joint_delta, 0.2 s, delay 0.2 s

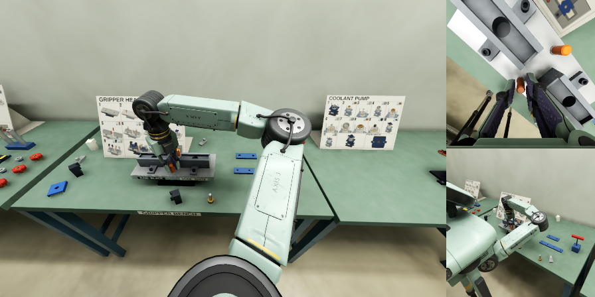R joints 29 107 -81 110 -71 93 37, 626 213 112, 1 0 -100, 71 -70 0, 21. Torso joints 620. Base. Head 1 41. Camera 240 2 538, 76 2 -65, 2 -100 0

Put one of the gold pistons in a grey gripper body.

R499503503497504503499502 B500500500
